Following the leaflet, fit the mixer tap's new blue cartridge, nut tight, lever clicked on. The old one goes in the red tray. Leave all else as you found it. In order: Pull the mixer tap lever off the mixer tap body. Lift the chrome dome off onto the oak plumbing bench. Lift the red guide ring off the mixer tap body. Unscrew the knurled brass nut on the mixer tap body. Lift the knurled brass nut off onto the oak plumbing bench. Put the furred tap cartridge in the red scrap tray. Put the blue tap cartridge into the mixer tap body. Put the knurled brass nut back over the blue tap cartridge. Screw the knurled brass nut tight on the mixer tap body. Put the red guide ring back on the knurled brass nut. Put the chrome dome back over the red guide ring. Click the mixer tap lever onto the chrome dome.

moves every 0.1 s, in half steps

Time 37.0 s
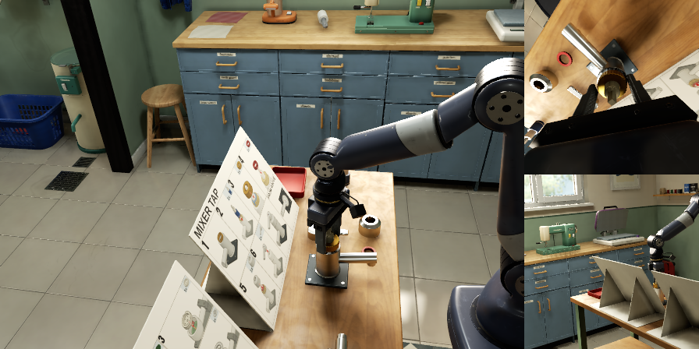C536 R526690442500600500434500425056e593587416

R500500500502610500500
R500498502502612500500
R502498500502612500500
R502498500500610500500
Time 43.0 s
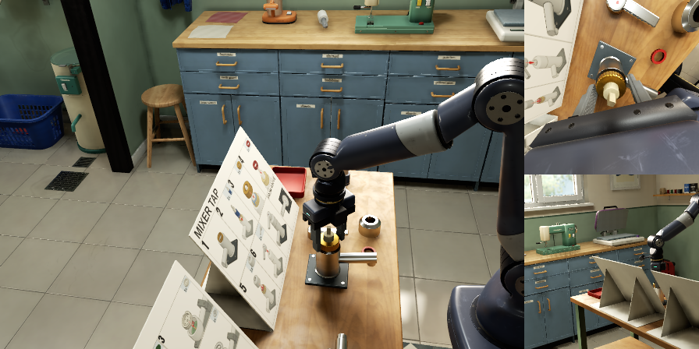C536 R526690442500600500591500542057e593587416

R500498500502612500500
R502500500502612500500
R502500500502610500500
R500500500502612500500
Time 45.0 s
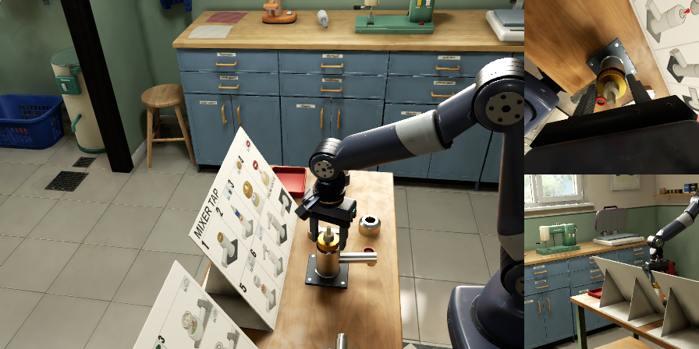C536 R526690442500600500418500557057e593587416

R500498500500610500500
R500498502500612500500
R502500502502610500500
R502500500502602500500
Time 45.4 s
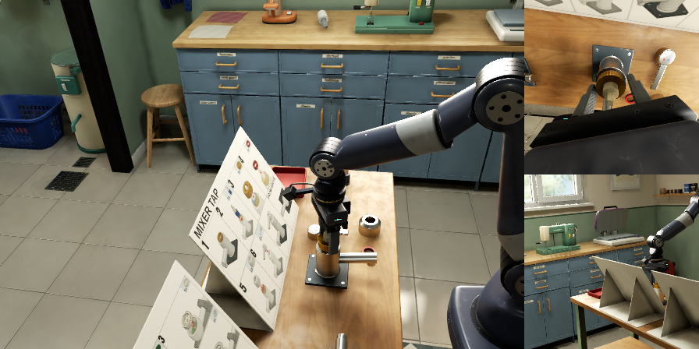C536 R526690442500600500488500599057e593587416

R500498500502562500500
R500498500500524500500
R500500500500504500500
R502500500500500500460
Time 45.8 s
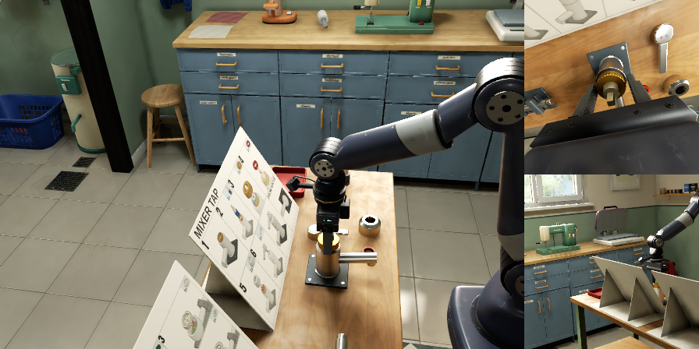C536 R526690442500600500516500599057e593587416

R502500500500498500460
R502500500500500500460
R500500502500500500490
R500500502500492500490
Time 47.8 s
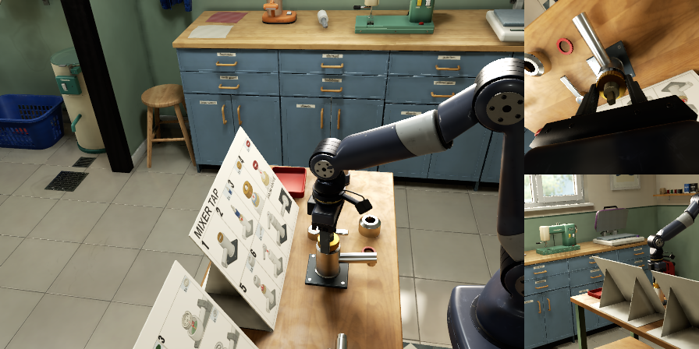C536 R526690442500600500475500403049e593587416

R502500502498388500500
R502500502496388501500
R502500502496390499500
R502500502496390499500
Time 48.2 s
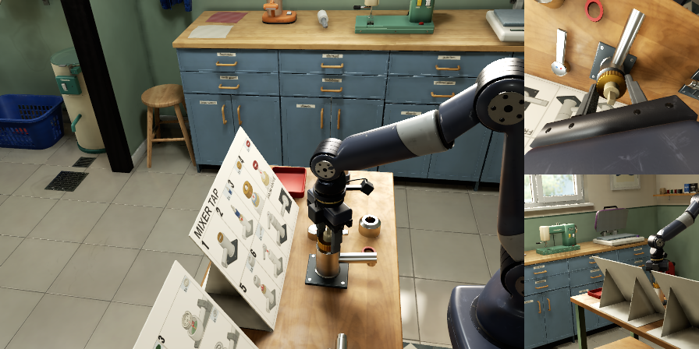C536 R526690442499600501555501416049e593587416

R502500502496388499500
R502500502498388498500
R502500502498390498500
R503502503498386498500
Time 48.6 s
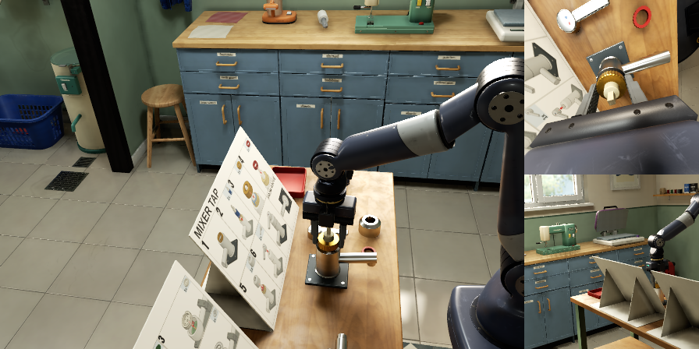C536 R526690442499600501596501473049e594586416

R503502503498386498500
R503502503498388498500
R503502503500388498500
R502502502500396498500
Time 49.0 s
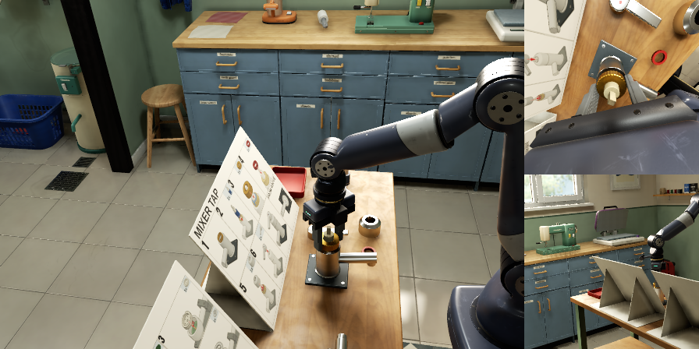C536 R526690442499600500585501553049e593587416

R502502502500432500500
R502502502500474500500
hold
hold
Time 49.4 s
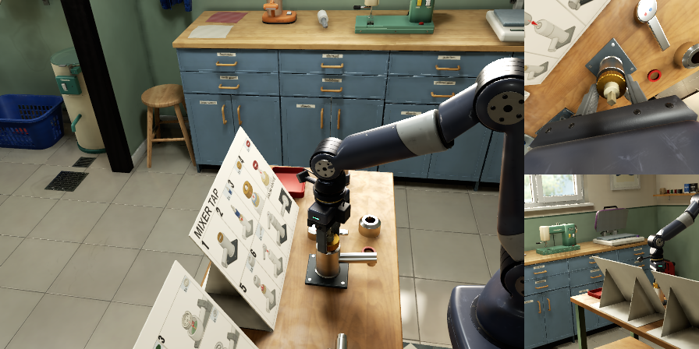C536 R526690442499600500557500582049e593587416

R502502502500500500510
R502502502500500500508
hold
hold
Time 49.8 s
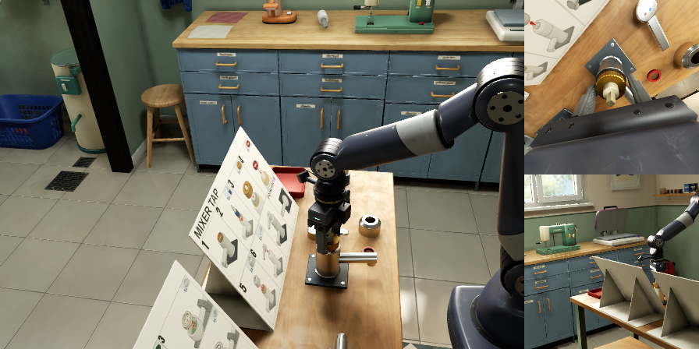C536 R526690442500600500557500582057e593587416

R500498502500506500500
R500498502500546500500
R500500500502588500500
R500500500502606500500
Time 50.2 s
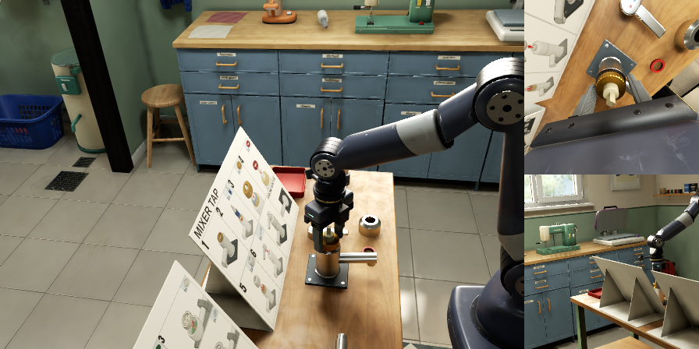C536 R526690442500600500581500558057e593587416

R502500500502608500500
R502498500502610500500
R500498500500612500500
R500500500500610500500
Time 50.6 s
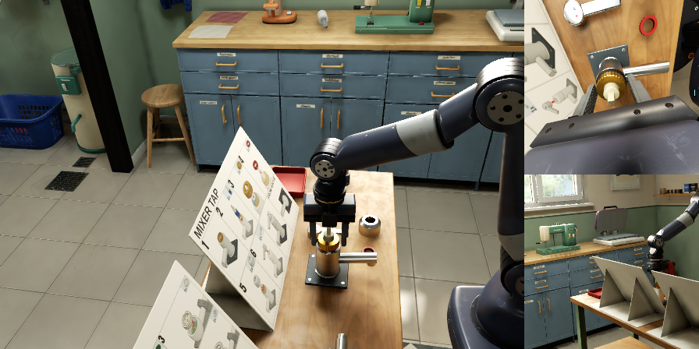C536 R526690442499600500598501480057e593587416

R502500500502610500500
R502500500502610500500
R500498500502610500500
R500500502500610500500
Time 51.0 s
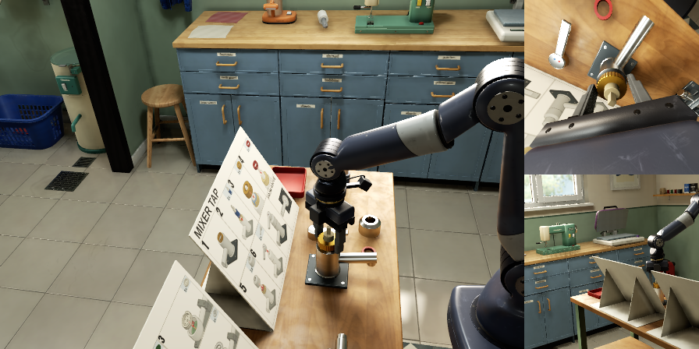C536 R526690442500600500551501414057e593587416

R500500500500610500500
R502500500502610500500
R502498500502612500500
R500498500500610500500
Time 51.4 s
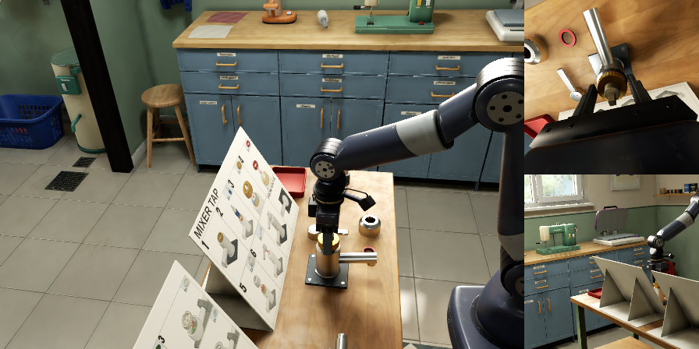C536 R526690442500600501481500402057e593587416

R500500502500612500500
R500500502502612500500
R502500500502612500500
R502498500502610500500
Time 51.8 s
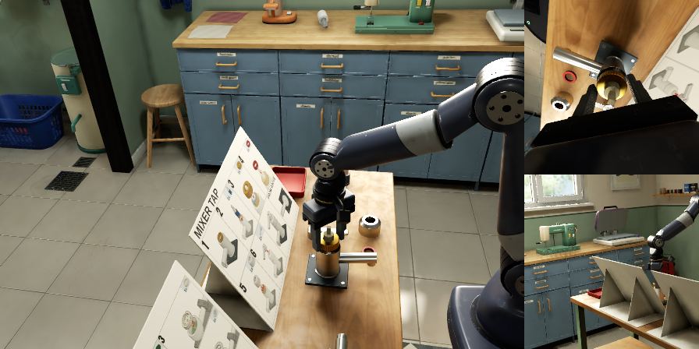C536 R526690442500600500414500449057e593587416

R502498500500610500500
R500500500500610500500
R500500500502612500500
R500500500502608500500
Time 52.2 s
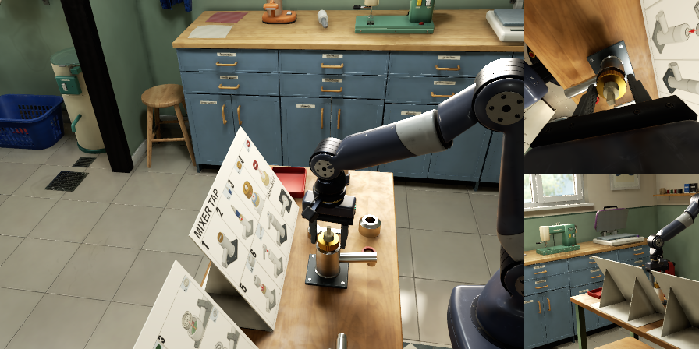C536 R526690442500600500408500539057e593587416

R502498500502610500500
R502500500502612500500
R500500500502610500500
R500500500502612500500
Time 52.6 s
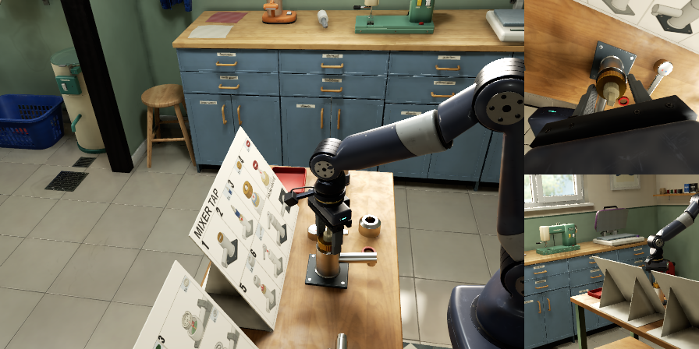C536 R526690442500600500468500595057e593587416

R502498502502602500500
R502498500500566500500
hold
hold
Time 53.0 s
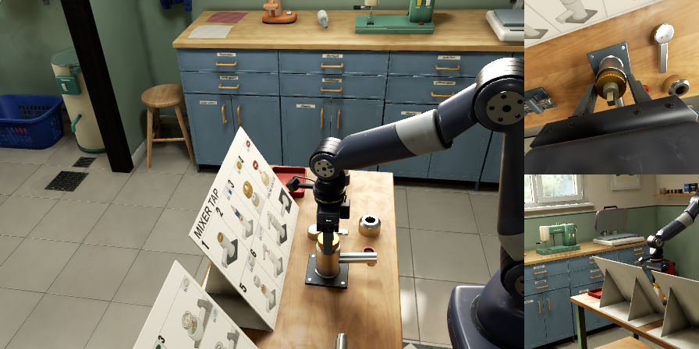C536 R526690442500600500516500599057e593587416

R500500502500500500460
R500500502500500500460
R502500500500500500460
R502498502502500500460
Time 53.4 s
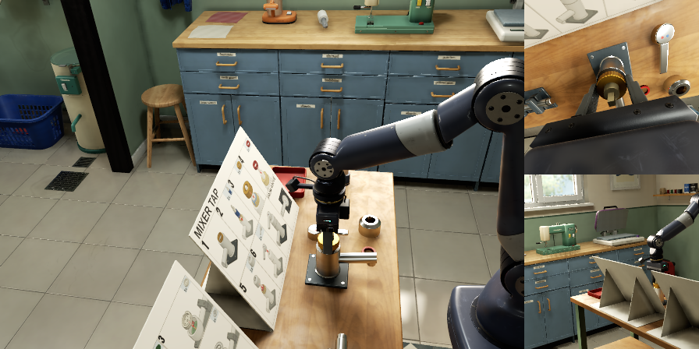C536 R526690442500600500516500599050e593587416

R502498502502492500490
R502498502500454500490
R502498502500416500490
R502500502498396502500
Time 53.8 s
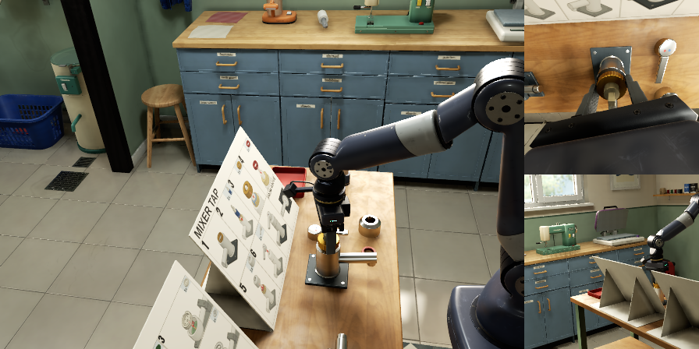C536 R526690442500600500493500600049e593587416

R502500502498394500500
R502500502498392500500
R502500502498392500500
R502500502498394500500
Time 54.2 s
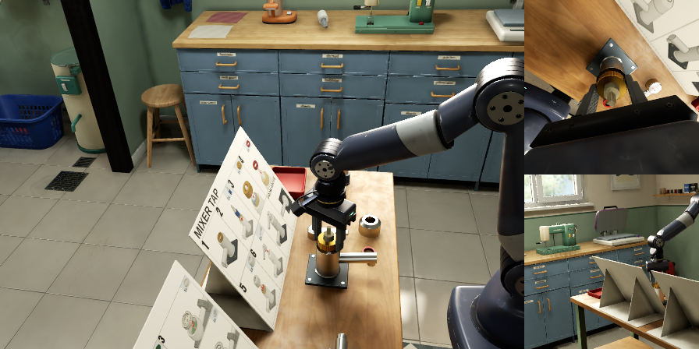C536 R526690442499600501424499565049e593587416

R502500502498392498500
R502500502498392498500
R502500502498400500500
R502496502498436500500
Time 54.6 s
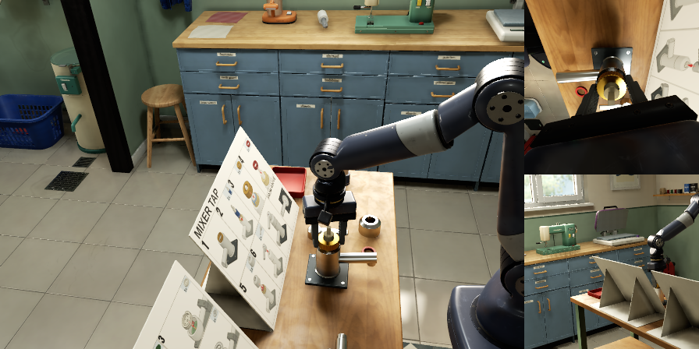C536 R526690442499600500402500482049e593587416

R502494502
hold
hold
hold
R502484502500504500500
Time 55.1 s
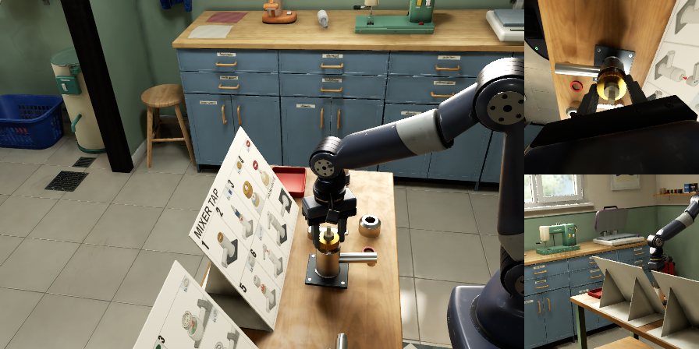C536 R526690442500600500404500473049e593587416

R502466502500510500500
R500446502502522500500
R500432498502532500500
R498432490500536500500
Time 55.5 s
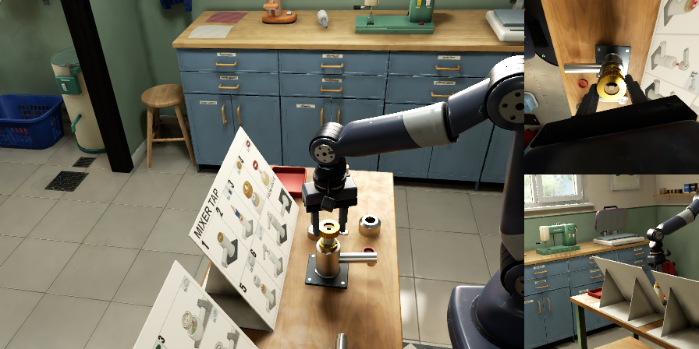C536 R526679442500600500401500488049e598585414

R496442480500536500500
R488468462500534500500
R484488444500534500500
R480506437500536500500
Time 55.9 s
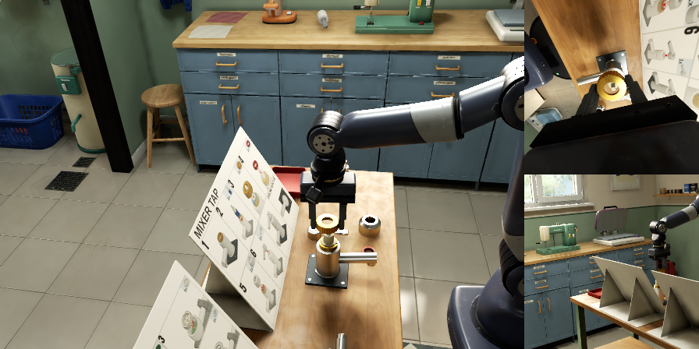C536 R525671436500600500401500512049e600584411

R483518438500536500500
R484530444500536500500
R485538450500536500500
R486548456500538500500
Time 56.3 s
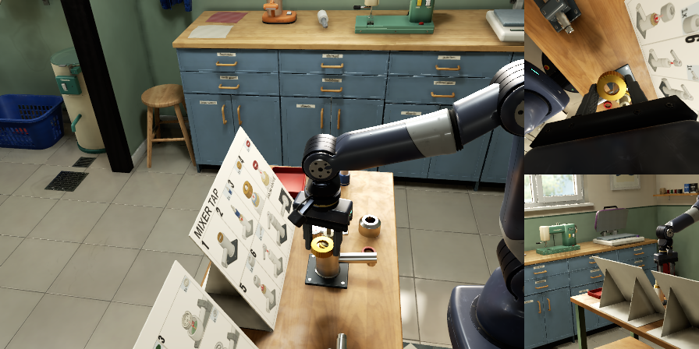C536 R521676423500600500408500538049e597585409

R490556461500536502500
R491562467500536502500
R492568473500536500500
R496572480500536500500
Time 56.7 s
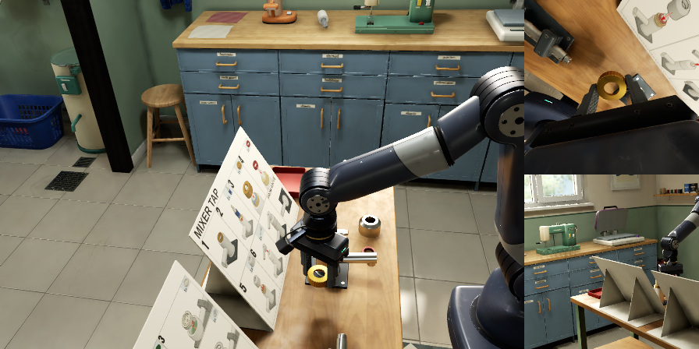C536 R518691414500600500424500565049e589587408

R497572486500536502500
R498572492500536502500
R500566498500532500500
R502552502500526500500
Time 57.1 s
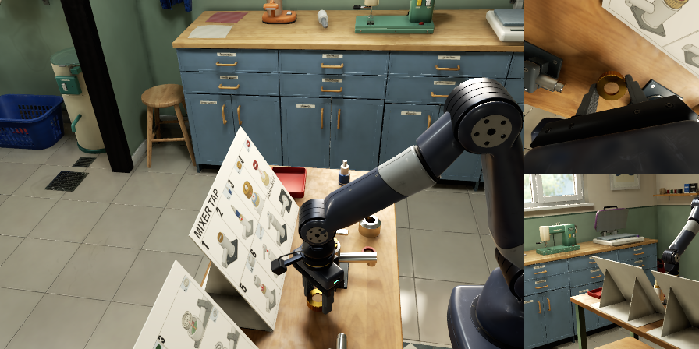C536 R518707412500600500443500582049e580591408

R502538502500518500500
R502524502
R500516502500502500500
R502508502
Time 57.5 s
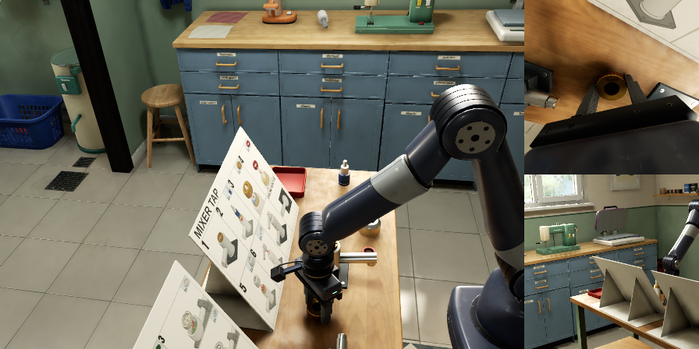C536 R518713412500600500450500587049e576594408

hold
R502502500500500500500
hold
hold
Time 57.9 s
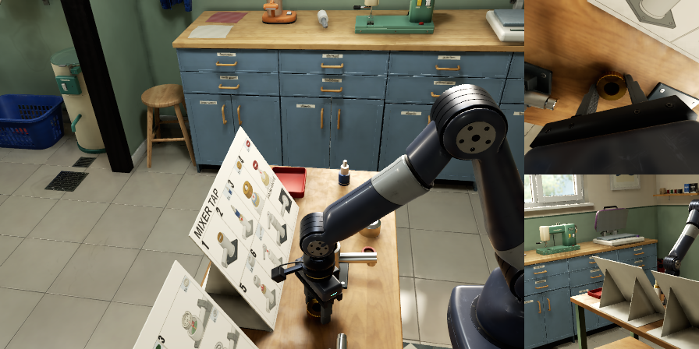C536 R518714412499600500451499587049e576594408

R502502500500500498512
hold
hold
hold
hold
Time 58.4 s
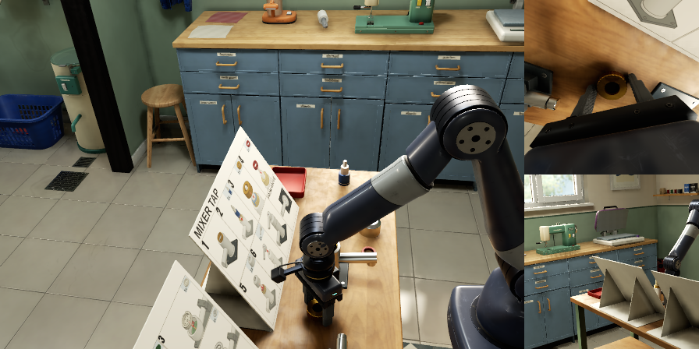C536 R518714411500600501451499587061e576594408

hold
R500486502
R501462504
R501430504499502504500
R504406507498504509483
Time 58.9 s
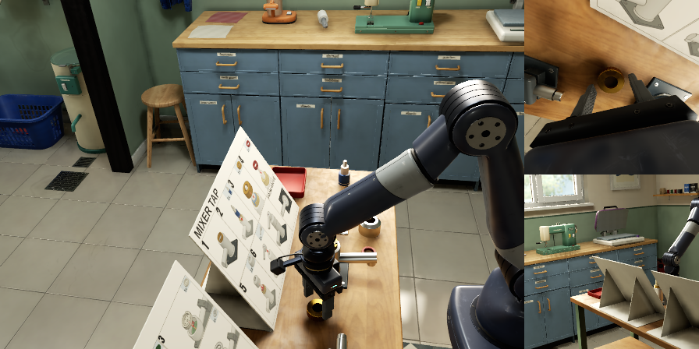C536 R518708412500600500451500587061e581591408

R505404515497510515500
R507410523497518523500
R508422527496520528500
R506432527496520529500
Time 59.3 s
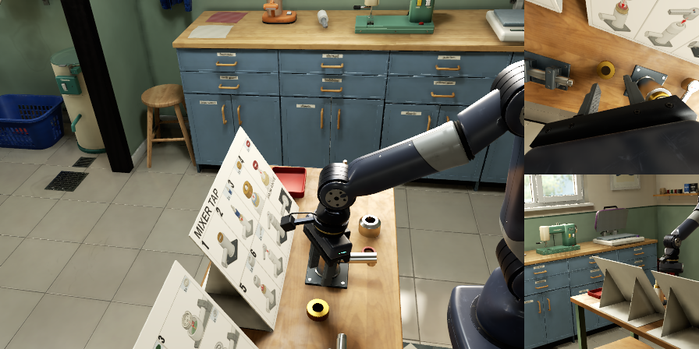C536 R519686416483598498462495592044e600584408

R506444529496522529500
R507452531496522529500
R507460533496522529500
R509468535496522529500
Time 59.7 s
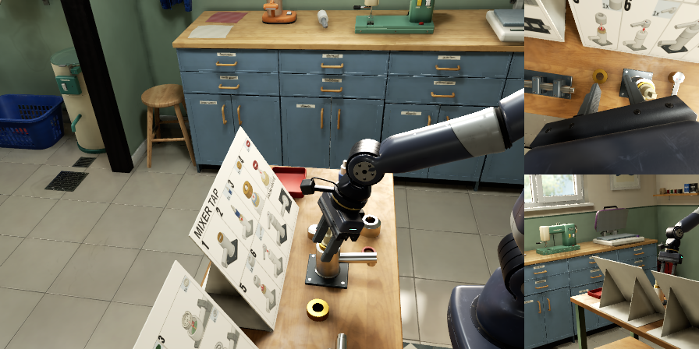C536 R520676422463593499477492597044e615581406

R509476535496520529500
R507480533496520529500
R508484535496522529500
R510488537496522529500
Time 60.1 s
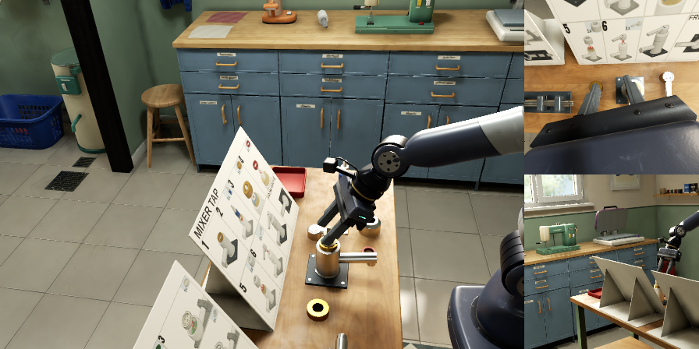C536 R522670431442581504497493600044e625581403

R510492537496520529500
R510494537496520529500
R509500531497518525500
R508506527498514521500
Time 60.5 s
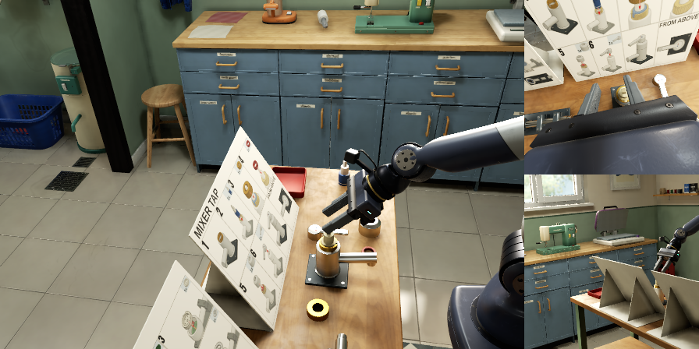C536 R524669439427567512513497599044e629582400

R504512520497510517500
R501518516499508513500
R500528510500506508500
R499538506
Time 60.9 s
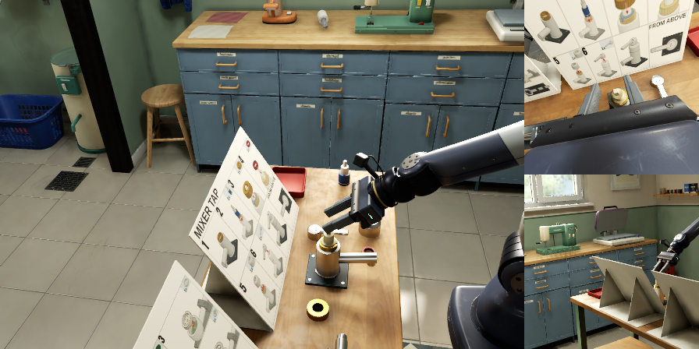C536 R525673442423561515519500598044e625581402

R498542502500500502500
R498542502500500502500
R500538502
R500530502
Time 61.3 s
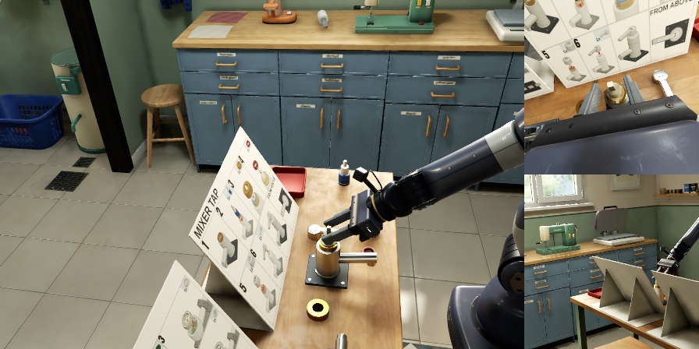C536 R525683443422561516520500598044e616581407

R500516502502500502500
hold
hold
hold
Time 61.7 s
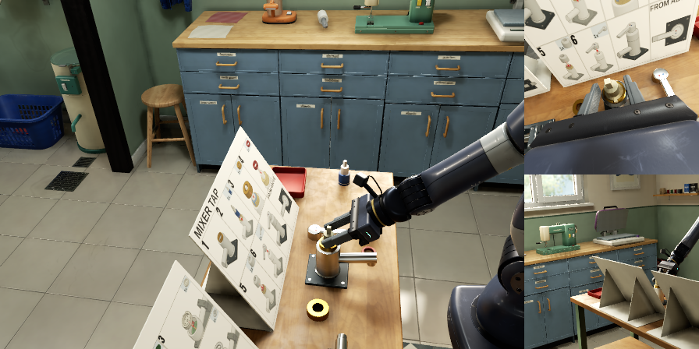C536 R525686443422560516520500598044e614582409

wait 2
R502502498
R502504498498500498460
R502502498500500498460
R500500500500500500460
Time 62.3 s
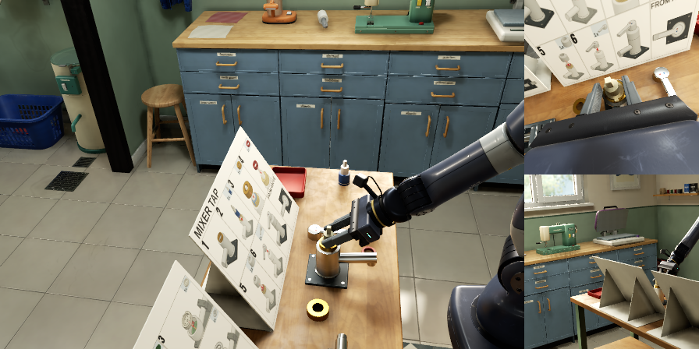C536 R526686442422561516520500598034e614582409

R500500500500500500466
hold
hold
hold
hold
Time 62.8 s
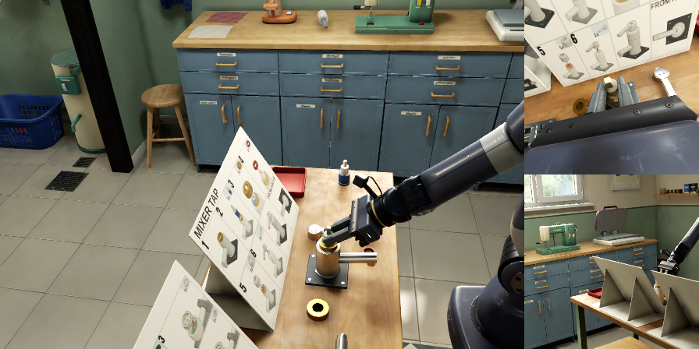C536 R526686442422561516520500598022e614582409

R502486500
R502472500
R502462498
R502458498498500498500
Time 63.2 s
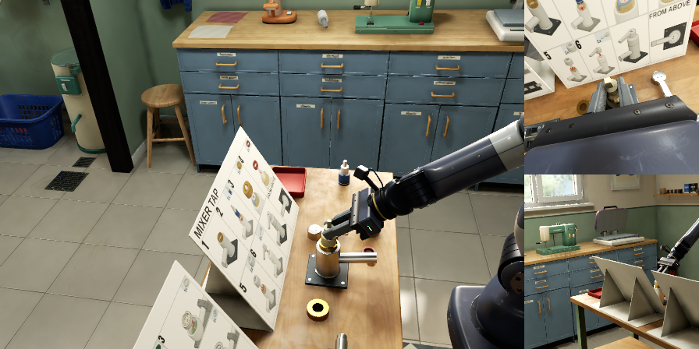C536 R526679442422561516520500598022e619581406

R502456498
R502456502
R503458516
R505464532500502498500
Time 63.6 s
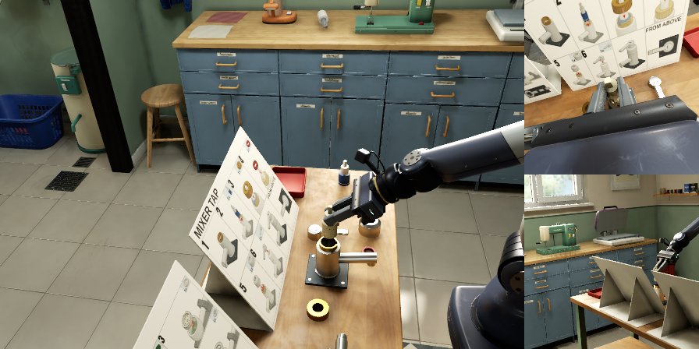C536 R526670445422561516520500598022e627581401

R509478560500506498500
R510490586500506500500
R507500601500506502500
R502502604500508502500
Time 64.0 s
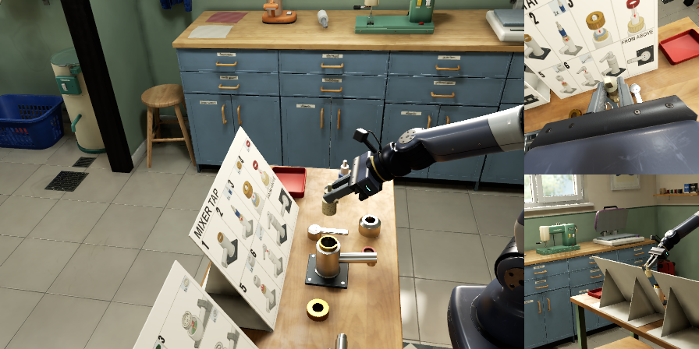C536 R527668463423561519524501597022e622581404

R498504605
R494506608502504500500
R488508605
R482508600
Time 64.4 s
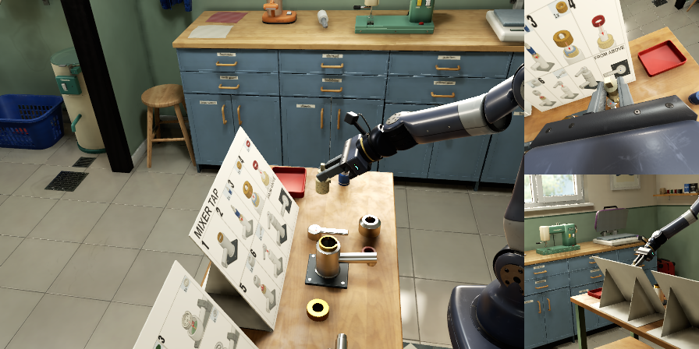C536 R525669483424561521527500596022e612583418

R477510601
R470512600500500500500
R466514597500498500500
R460514592
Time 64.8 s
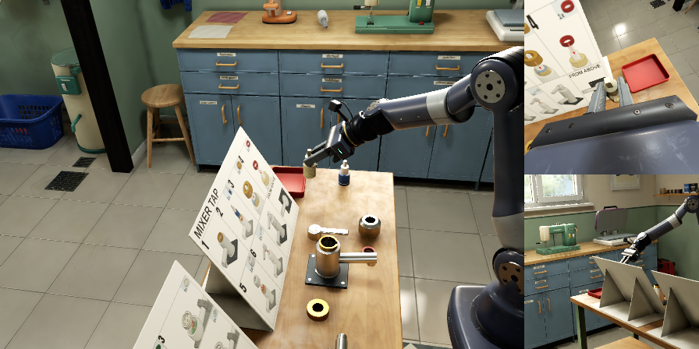C536 R519672505424561520526500597022e602589435

R456514589500496500500
R453518586500494500500
R457524575502494502500
R462530559502496502500
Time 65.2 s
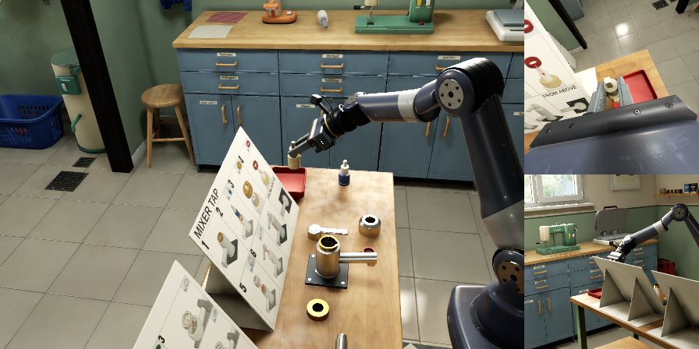C536 R508677523423561517522500598022e593600451

R473544538500496502500
R487556517
R497548505
R500530498
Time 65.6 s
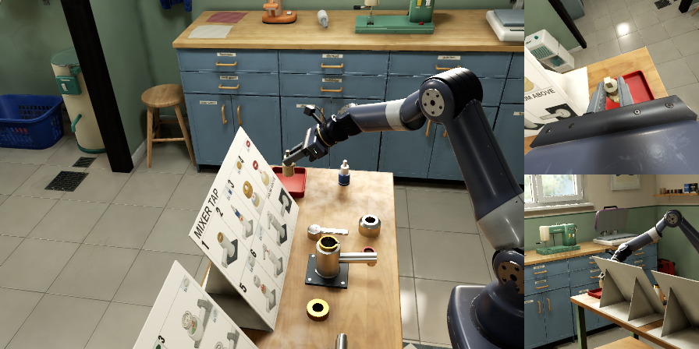C536 R504688529422561516520500598022e589608459

R502514498
hold
hold
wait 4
R499496496
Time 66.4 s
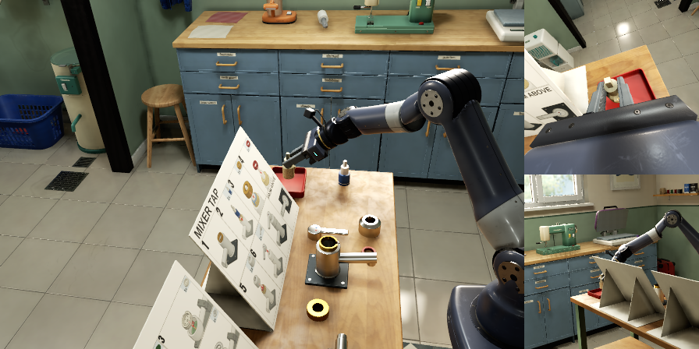C536 R504690529422561516520500598022e588608460

hold
hold
hold
R493502508
R485508515
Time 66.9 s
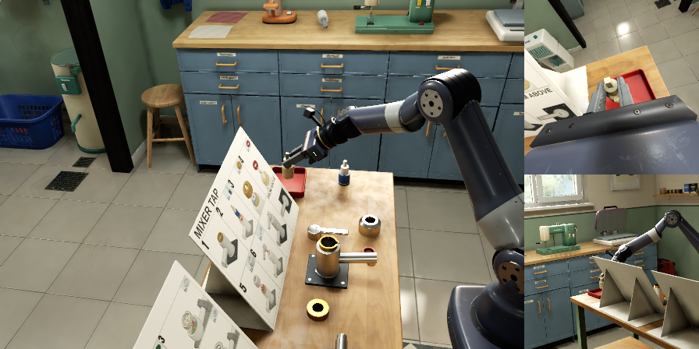C536 R504689529422561516520500598022e588609460

R483522516
R486534511
R493534506
R498528500
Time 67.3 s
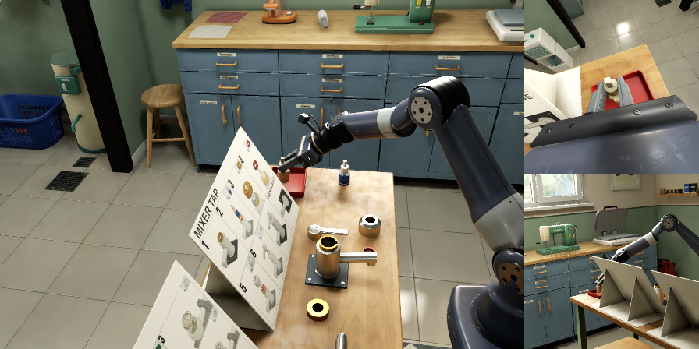C536 R500696532422561516520500598022e585614464

R502520498
R502514498
R502504498
hold
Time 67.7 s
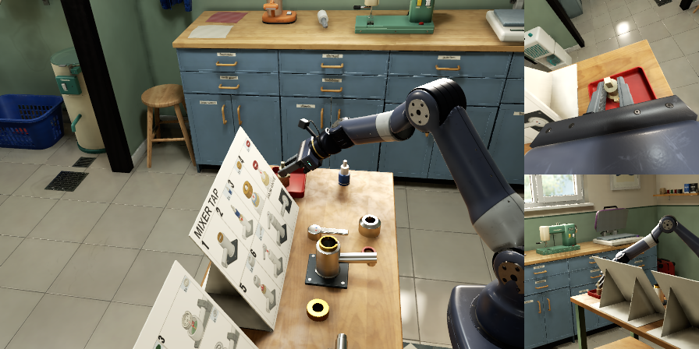C536 R501700532422561516520500598022e584615465

hold
R500498500
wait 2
R502500498
R502502498
hold
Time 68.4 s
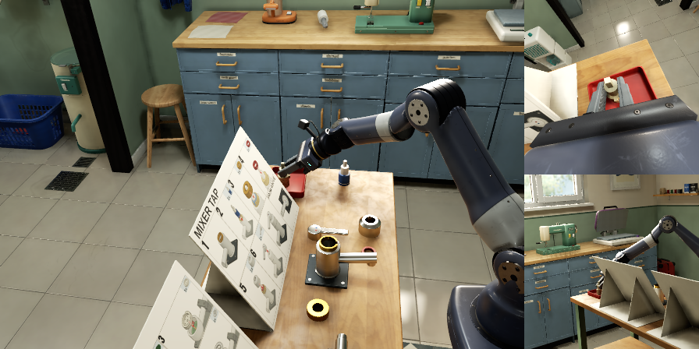C536 R500700532422561516520500598022e584616465

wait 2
R502500500
hold
R502502500
hold
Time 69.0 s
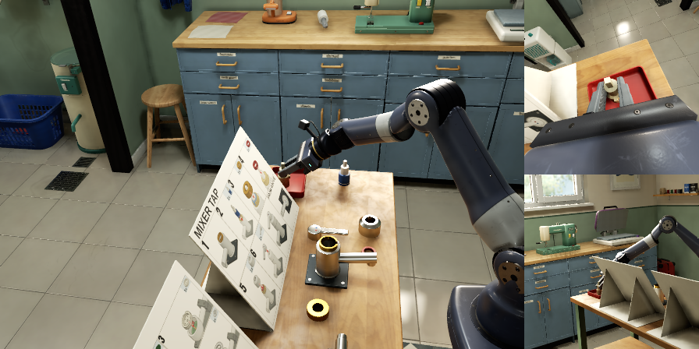C536 R501700532422561516520500598022e584616465

hold
R500502498500500498522
hold
hold
hold
